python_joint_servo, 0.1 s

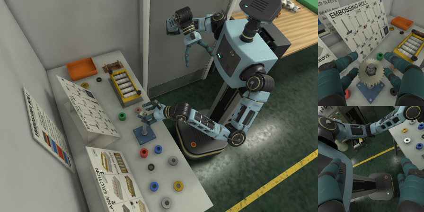R joints 66 28 -37 124 111 -87 106, 292 21 1213, -26 73 -63, 91 -3 -41, 112, tips 19 -66 131, 19 66 131, -19 66 131, -19 -66 131. L joints 24 33 -18 109 45 -60 87, 605 160 1020, 72 -45 -53, -52 -85 0, 49, tips 19 33 131, 19 -33 131, -19 -33 131, -19 34 131. Torso joints 731. Base. Camera 719 674 1893, -19 -52 -83, -97 25 7
right.servo_j([1.149, 0.494, -0.650, 2.164, 1.936, -1.516, 1.845])
right.gripper.move(0.112)
right.move_thumb(0.019, -0.066, 0.131)
right.move_index(0.019, 0.066, 0.131)
right.move_middle(-0.019, 0.066, 0.131)
right.move_ring(-0.019, -0.066, 0.131)
left.servo_j([0.419, 0.568, -0.322, 1.901, 0.787, -1.047, 1.522])
left.gripper.move(0.049)
left.move_thumb(0.019, 0.033, 0.131)
left.move_index(0.019, -0.033, 0.131)
left.move_middle(-0.019, -0.033, 0.131)
left.move_ring(-0.019, 0.034, 0.131)
torso.move(0.731)
base.move(0.000, 0.000, 0.000)

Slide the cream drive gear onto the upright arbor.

right.servo_j([1.150, 0.494, -0.650, 2.163, 1.935, -1.516, 1.845])
left.servo_j([0.369, 0.558, -0.336, 1.859, 0.774, -0.978, 1.484])
left.gripper.move(0.052)
left.move_thumb(0.019, 0.034, 0.131)
left.move_index(0.019, -0.034, 0.131)
left.move_middle(-0.019, -0.001, 0.121)
left.move_ring(-0.019, 0.002, 0.120)
